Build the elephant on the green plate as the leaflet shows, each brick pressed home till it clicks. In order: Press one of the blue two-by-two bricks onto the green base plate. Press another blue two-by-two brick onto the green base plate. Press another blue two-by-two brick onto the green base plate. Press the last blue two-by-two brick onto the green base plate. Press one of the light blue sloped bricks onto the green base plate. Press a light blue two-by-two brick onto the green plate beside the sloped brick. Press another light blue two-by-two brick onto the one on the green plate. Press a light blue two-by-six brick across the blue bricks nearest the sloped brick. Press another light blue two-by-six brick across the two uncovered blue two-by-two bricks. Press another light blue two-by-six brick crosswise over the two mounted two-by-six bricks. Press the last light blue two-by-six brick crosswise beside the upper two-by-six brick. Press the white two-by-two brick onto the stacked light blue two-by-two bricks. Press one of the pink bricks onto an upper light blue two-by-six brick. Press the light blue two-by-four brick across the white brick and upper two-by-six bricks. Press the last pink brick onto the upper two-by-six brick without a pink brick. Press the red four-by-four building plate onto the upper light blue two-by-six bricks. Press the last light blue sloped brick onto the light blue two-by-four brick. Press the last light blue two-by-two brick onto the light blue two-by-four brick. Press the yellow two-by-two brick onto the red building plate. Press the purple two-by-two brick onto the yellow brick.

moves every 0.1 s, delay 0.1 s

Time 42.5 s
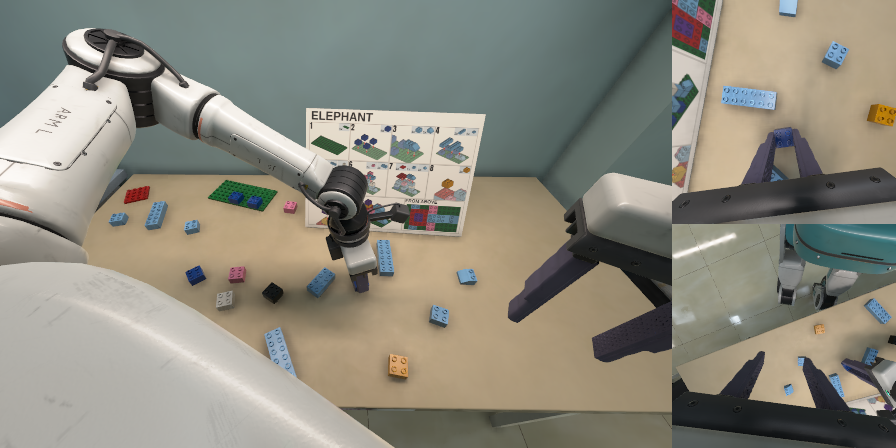C547 R562570277500600500413500549070e619517230 L515623323517599504524500403030e437524333 E530547

L499486501
L496485505500499500500
L491488510500497500500
L483492520500494500500
L475495528500492500500
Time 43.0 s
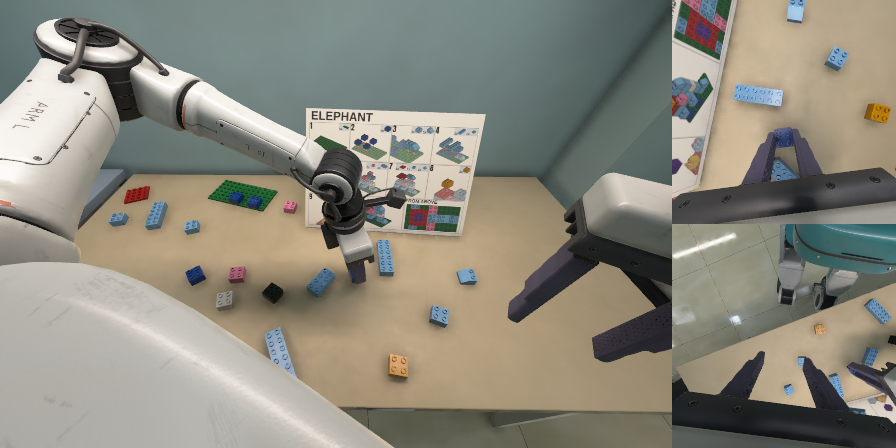C547 R562570277500600500413500549070e619517230 L512617326517598505527500404030e432522332 E530547

L467497533500489500500
L463497536500487500500e467502489
L462497536500486501500e468502488
L461497535500486501500e470503487
L461497535500485500500e472504486
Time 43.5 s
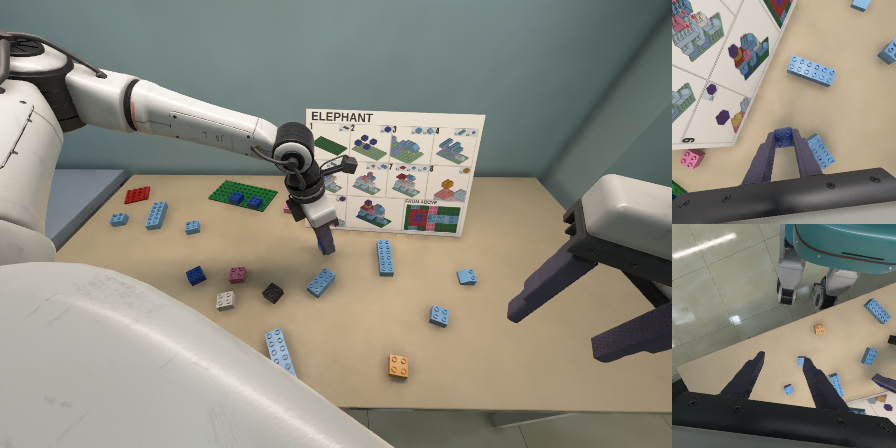C547 R562571277500600500413500549070e619517230 L493615344515599508548499412030e414524326 E530547

L462497536500484500500e475508487
L464497538501484501500e479511489
L465497539501484501500
L467498541501484500500
L468498542501484500500
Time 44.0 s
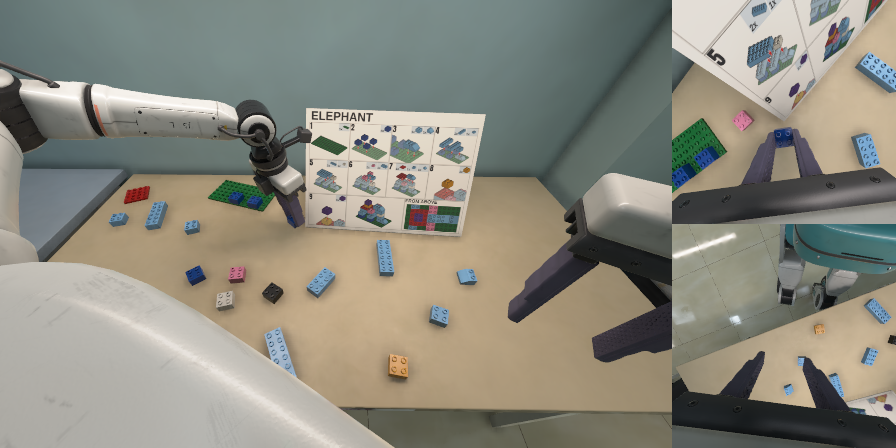C547 R562571277500600500413500549070e619517230 L473614365513598512572499431030e402528320 E530547

L469498542500484500500
L469498542500484501500
L470499543501485501500
L471499543501486501500
L473500540500487500500e515498509
